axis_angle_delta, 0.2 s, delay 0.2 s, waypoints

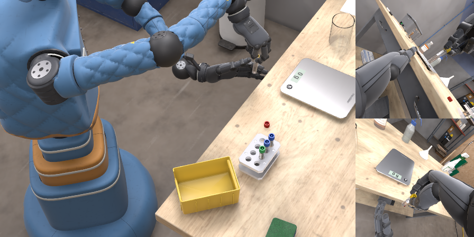R 670 -155 109, 1 0 -100, 54 -84 1, 8, tips 16 34 123, 25 58 124, 6 58 124, -14 43 56. L 630 -149 -24, 42 -91 0, -91 -42 0, 19, tips 62 -100 76, 32 -129 107, 6 -143 110, -21 -135 105. Camera 314 -1375 1409, 5 62 -78, 98 -17 -7

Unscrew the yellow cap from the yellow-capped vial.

right position: 0.1 0.0 0.1; gripper: 0.0; thumb: 0.2 1.5 -0.5; index: -0.1 -0.8 -0.3; middle: 0.0 -0.7 -0.3; ring: 0.0 -0.1 0.0
left position: 0.1 -0.1 0.0; rotation: 0.52 -0.40 0.76 0.3; gripper: 0.0; thumb: 0.5 0.5 0.3; index: -0.4 4.7 -0.2; middle: 0.0 5.6 0.2; ring: 0.5 5.4 0.2
